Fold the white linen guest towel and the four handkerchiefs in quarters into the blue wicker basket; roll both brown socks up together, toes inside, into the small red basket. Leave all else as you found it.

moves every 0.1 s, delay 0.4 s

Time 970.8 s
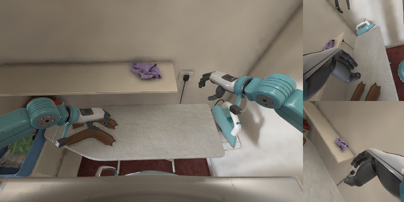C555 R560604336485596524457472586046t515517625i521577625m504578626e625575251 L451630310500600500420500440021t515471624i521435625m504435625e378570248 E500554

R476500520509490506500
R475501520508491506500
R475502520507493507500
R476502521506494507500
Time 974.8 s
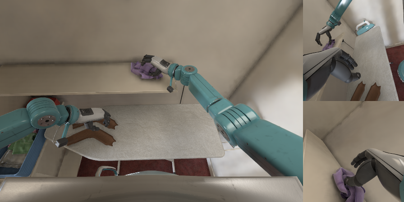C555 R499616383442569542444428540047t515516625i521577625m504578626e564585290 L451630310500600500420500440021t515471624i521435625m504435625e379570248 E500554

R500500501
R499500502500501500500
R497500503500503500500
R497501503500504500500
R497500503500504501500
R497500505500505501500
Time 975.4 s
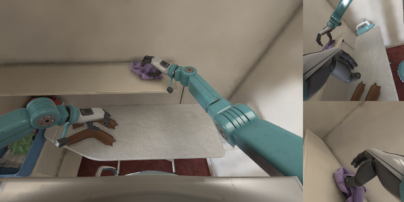C555 R499617383442569542444428541047t515516625i521577625m504578626e563584290 L451630310500600500420500440021t515471624i521435625m504435625e379570248 E500554

R496500505501505501500
R496500505502505502500
R497500505502506502500
R497500505502506502500e496501498
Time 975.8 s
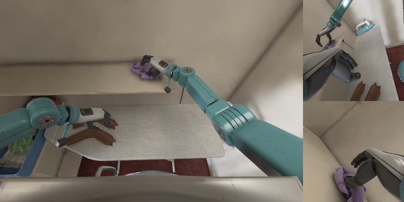C555 R498617385444569545446428543047t515516625i521577625m504578626e561585289 L451630310500600500420500440021t515471624i521435625m504435625e379570248 E500554

R497498504502505501500
R499498504502504501500
R498499503501503501500
R499500502500502501500
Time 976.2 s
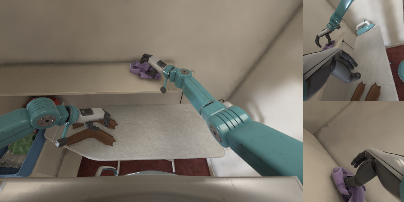C555 R496617387445567550451426546047t515516625i521577625m504578626e558586288 L451630310500600500420500440021t515471624i521435625m504435625e379570248 E500554

hold
hold
hold
R499500501501501500500
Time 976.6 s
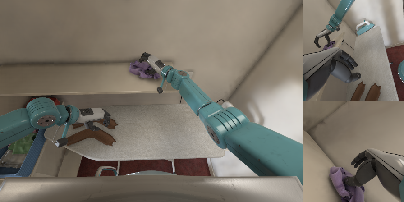C555 R495616389448565556456424547047t515516625i521577625m504578626e556586288 L451630310500600500420500440021t515471624i521435625m504435625e379570248 E500554

R499499501501502501500e500499501
R499499502502502501500e500499501
R500499503502502501500
R499498503502503502500
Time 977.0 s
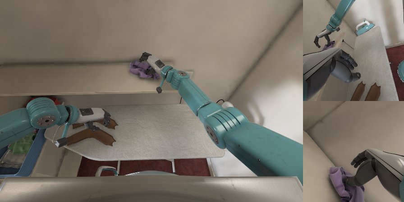C555 R495616389448564556457423548047t515516625i521577625m504578626e556586288 L451630310500600500420500440021t515471624i521435625m504435625e379570248 E500554

R499497503502503501500
R498497502
R498496502
R499496503e502496504
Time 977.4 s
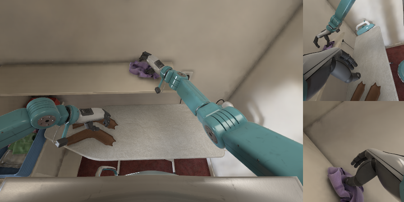C555 R495616390449562559459422547047t515516625i521577625m504578626e555585288 L451630309500600500420500440021t515471624i521435625m504435625e379570248 E500554

R499496503500501501500e502496504
R499497503501503501500e497499500
R499497503503504502500e493501497
R499498502503505502500
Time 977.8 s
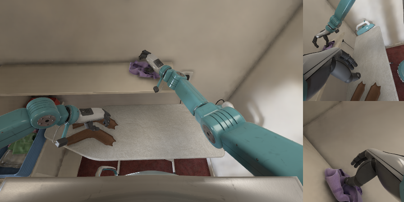C555 R494614391450561562461420547047t515516625i521577625m504578626e553585288 L451629310500600500420500440021t515471624i521435625m504435625e379570248 E500554

R499499502502504502500
R499499502502503501500
R500499502502503501500
hold
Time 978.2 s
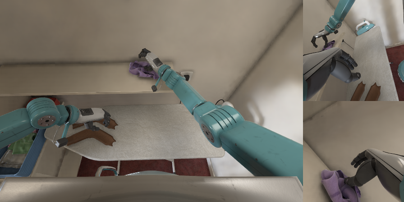C555 R494612393451558565465418546047t515516625i521577625m504578626e552584289 L451630310500600500420500440021t515471624i521435625m504435625e379570248 E500554

hold
hold
L500501500
R500499501e507505501 L500504500e500504500
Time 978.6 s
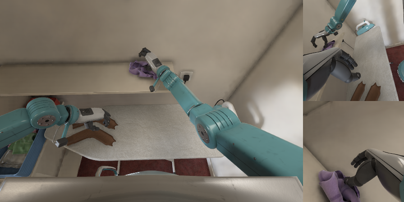C555 R493612394453555569469417546047t515516625i521577625m504578626e549585287 L451629310500600500420500440021t515471624i521435625m504435625e379570248 E500554

Re510512500 L500509500e500509500
Re510518498 L500513500e500514500
Re511520498 L500515500e500516500
Re512521500 L500517500e500518500
Re513519501 L500518500e500518500
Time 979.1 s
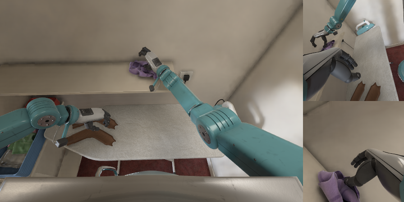C555 R494610394454555569469417546047t515516625i521577625m504578626e550584288 L451630310500600500420500440021t515471624i521435625m504435625e379569248 E500554

Re513517503 L500517500e500518500
Re511514503 L500515500e500516500
R500500500e509510503 L500512500e500512500
R500501499e506506502 L500508500e500508500
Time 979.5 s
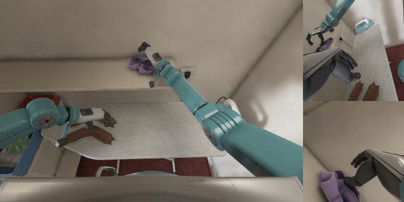C555 R494603394453555569469417546047t515516625i521577625m504578626e554585287 L451630309500600500420500440021t515471624i521435625m504435625e379569248 E500554

Re502503501
R500500500
hold
hold
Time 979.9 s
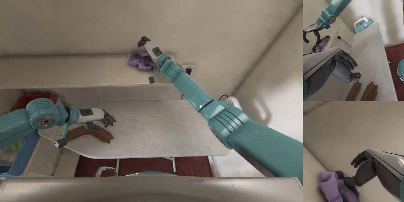C555 R494597394453555569469417546047t515516625i521577625m504578626e559586288 L451630309500600500420500440021t515471624i521435625m504435625e379570248 E500554

hold
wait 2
Re497502498
Re495502497
Re495502497
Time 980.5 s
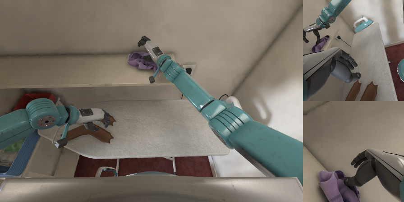C555 R494597393453555569469417546047t515516625i521577625m504578626e560586288 L451630309500600500420500440021t515471624i521435625m504435625e379570248 E500554

Re495503497
Re493503496
R500499500e491503496
Re489503495
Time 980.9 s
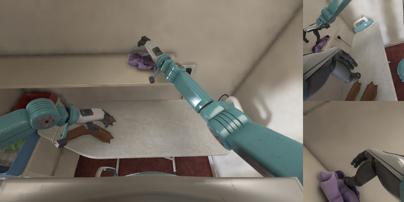C555 R494597393453555569469417546047t515516625i521577625m504578626e559587288 L451630309500600500420500440021t515471624i521435625m504435625e379571248 E500554

Re486504494
Rt500503500i500499500m500498500e484503494
R500501500499500499500t500509500i500493500m500493500
R500501500497501498500t500513500i500488500m500487500
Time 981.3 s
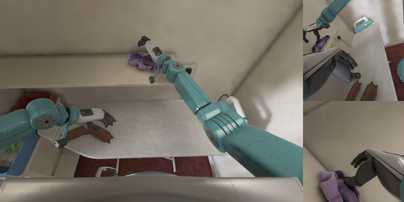C555 R494597393453555569469417546047t515516625i521577625m504578626e556588286 L451630309500600500420500440021t515471624i521435625m504435625e379570248 E500554

R500501500496501497500t500502500i500497500m500497500e508498504
R499502500494501496500t501511498i500494499m500496499
R499502501493502496500t500503500i500496500m500496500e492499499
R500502502492503495500t501509498i500493499m500495499e485500497
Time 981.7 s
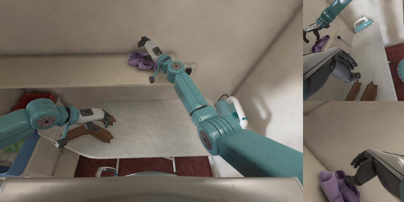C555 R494597393454557568468418547038t515521625i521574625m504574626e551589284 L451630309500600500420500440021t515471624i521435625m504435625e379570248 E500554

R500503501490504494500t502517495i499488497m500492498e481498497
R501504501490504494500t500501500i500499500m500499500
R501503502490504494500t500507498i500496499m500497499e488493502
R500503502490503494500t499490503i501506502m500502501
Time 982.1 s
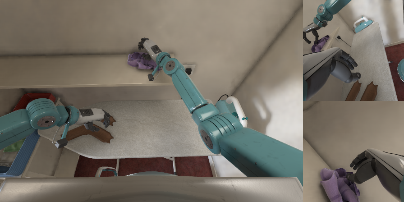C555 R494598394459565564465424555022t515529624i521566625m504567625e552588285 L451630309500600500420500440021t515471624i521435625m504435625e379570248 E500554

R500502502490503494500e495491506
R500502501490503495500i500504501e498491508
R500501501491503495500e500489509
R500501501491503495500e501487511
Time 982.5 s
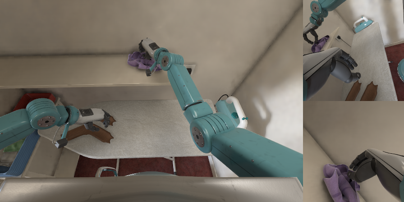C555 R494600394467576556462435566011t516536623i521561624m504563625e545586285 L451630309500600500420500440021t515471624i521435625m504435625e379570248 E500554

R500501501491503495500
R500502501491503495500e500486511
R500501501493502497500
R501500501495501498500
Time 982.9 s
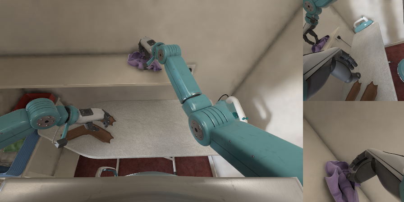C555 R494601394477586545461450577020t515529624i521564625m504564625e544582288 L451630309500600500420500440021t515471624i521435625m504435625e379571248 E500554

R500500500497501499500
hold
hold
Rt500501500e504499502
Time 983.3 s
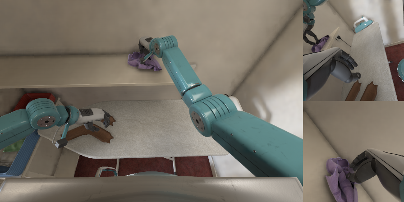C555 R495602394483592535462461584020t515529625i521564625m504564625e544576293 L451630309500600500420500440021t515471624i521435625m504435625e379570248 E500554

R500500501t500506500i500496500m500496500
R501501501
R501501501t500505500i500496500m500495500e505499502
R501501501500500499500t500505500i500496500m500495500e506498502
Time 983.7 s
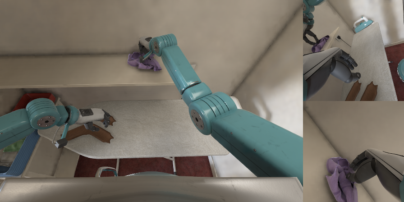C555 R495602394484593533462463585020t515529625i521564625m504564625e543575293 L451630309500600500420500440021t515471624i521435625m504435625e379570248 E500554

Rt500505500i500496500m500495500e505498502
R501501500t500505500i500496500m500495500
R501501501t500505500i500495500m500495500
R500501501t500505500i500495500m500495500e505498502
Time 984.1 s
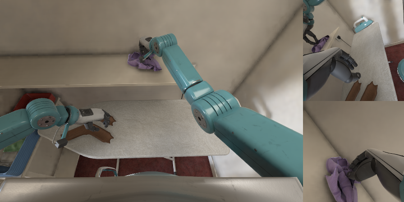C555 R495602394485593533462463585010t515535625i521561625m504560625e545574294 L451630309500600500420500440021t515471624i521435625m504435625e379570248 E500554

Rt500506500i500495500m500495500e507497503
R501501500i500494500m500495500
R501501500t500506499i500493499m500494500
R500501500t500503499i500492498
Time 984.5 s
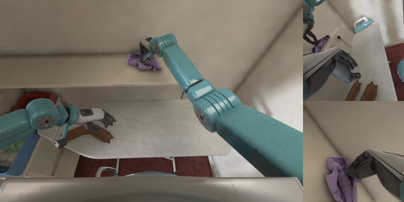C555 R495603394485593533462463585001t516540625i521556625m504555625e547574295 L451630309500600500420500440021t515471624i521435625m504435625e379570248 E500554

Rt501517495i499488496m500493497
Rt502530488i497481491m501490494
Rt504540482i496476488m501488492
Rm501488493
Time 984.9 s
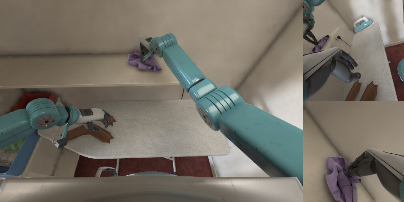C555 R496603395485593533462463585000t515540626i522554627m504550626e548573296 L451630309500600500420500440021t515471624i521435625m504435625e379570248 E500554

hold
hold
hold
R500497500e500497500 L500497500e500497500
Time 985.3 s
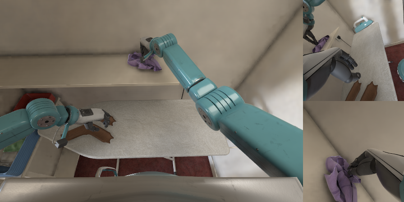C555 R496603395485593534462463585000t516543626i523551626m505548626e548573296 L451630309500600500420500440021t515471624i521435625m504435625e379570248 E500554

R500489500e498490499 L500489500e500490500
R500481500501500500500e496484498 L500481500e500482500
R500476500e496480498 L500476500e500478500
R500475500e496479498 L500475500e500478500
R500478500e496479499 L500478500e500479500
R500484500e497480498 L500483500e501481499
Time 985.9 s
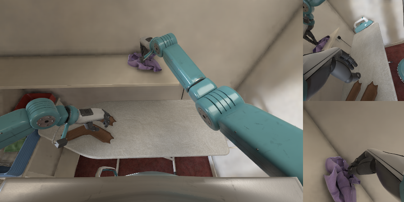C555 R496603395485593533462463585000t516544625i523552626m505548626e548572296 L451629309500600500420500440021t515471624i521435625m504435625e379569248 E500554

R500491500e497485498 L500491500e502487499
Re498494499
hold
hold
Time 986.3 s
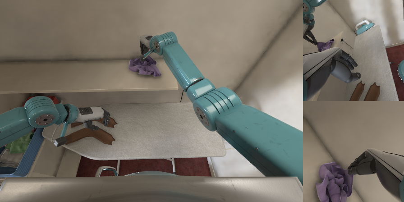C555 R495601395485593534462463584000t516544625i523552626m505548626e546572295 L451628310500600500420500440021t515471624i521435625m504435625e379569248 E500554

hold
R500498499 Lt500501500i500498500m500498500
R501496497499499500500 L501500500t500504500i500496500m500496500
R502493495 L503501500501499501500
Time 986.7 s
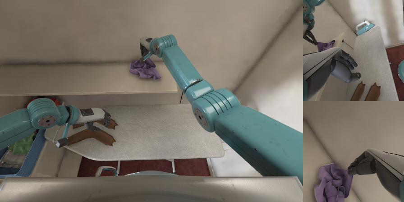C555 R495603395485593534461463584000t516544625i523552626m505548626e546574295 L451630309500600500420500441021t515471624i521435625m504435625e379571248 E500554

R503488492498498499500e512502502 L505503499
R504484488497497498500e517501504 L507504499502499501500
R505481486497497498500e519500504 L509505499503499502500
R506480484496496499500e519499504 L510505499502499502500
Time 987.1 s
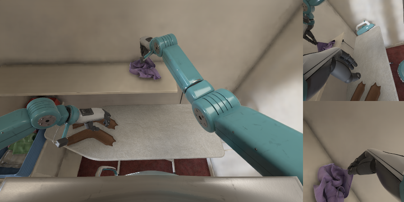C555 R496602395485593534461463584000t516544625i523552626m505548626e546574295 L451630310500600500420500440024t515472624i521434625m504434625e379571248 E500554

R506481482496496499500e520498504 L509506499502498502500
R506484481496496498500e518498503 L509506499503498502500
R507489481495496498500e517499502 L509505499503499502500
R508493481495496498500e519498502 L509505499502499503500
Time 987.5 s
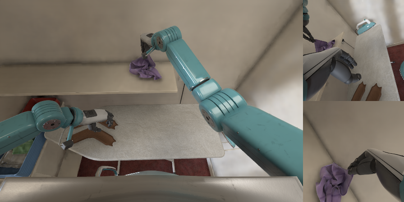C555 R497597391486594531458466584000t516544625i523552626m505548626e552575296 L453631310499600503421500439029t515475624i521432625m504431625e381574248 E500554

R509496481496496498500e523498502 L509505499502499502500
R509499480497496498500e523499500 L509504500503499502500
R509501479497496498500e521501498 L509504500503500502500
R510500478496495498500e520501497 L508504499503500503500
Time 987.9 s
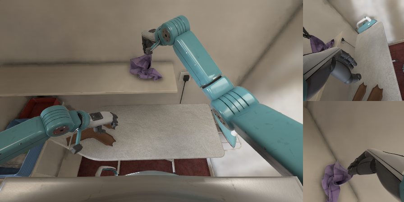C555 R500589381487596524452473583000t516544625i523552626m505548626e560575297 L458634309495600507422500437029t515475624i521432625m504431625e384579248 E500554

R511501477496495498500e519502496 L508505499503500503500
R511501477496496498500 L509504499503500502500
R511501477497496498500 L508504499503500502500
R512501477497496498500 L508504499503500502500
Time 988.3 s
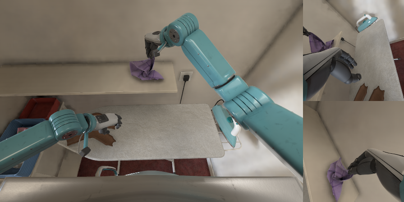C555 R503589374488597519447478582000t516544625i523552626m505548626e570575297 L461636309492599510423500436029t515475624i521432625m504431625e388584248 E500554

R512502478496496498500 L509504500503500502500
R512501478496496498500 L509504500503500502500
R512502478497496498500 L509503500503500503500
R511502478497496498500 L510503499
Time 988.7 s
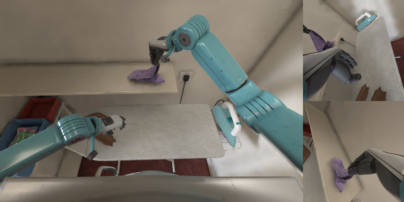C555 R509589362490599514440483578000t516544625i523552626m505548626e577577294 L465638309488598515423500436029t515475624i521432625m504431625e392588247 E500554

R511503478497496497500 L510503499502500502500
R511504479497496497500 L510503499503500502500
R512505480498497498500 L511503499503500502500
R512506479498497498500 L511503499502500502500
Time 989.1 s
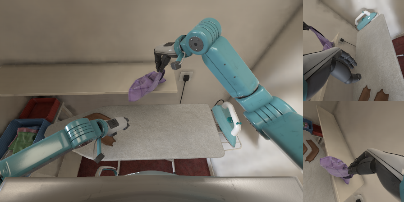C555 R514590352493599509435489575000t516545625i523552626m505548626e584579291 L469640309485597519423500436029t515475624i521432625m504431625e396592247 E500554

R512506479497497498500 L512503499502500502500
R512507480497497498500 L512503500503500502500
R511507482498497498500 L511502500502500502500
R509507484498497498500 L510501499502500502500
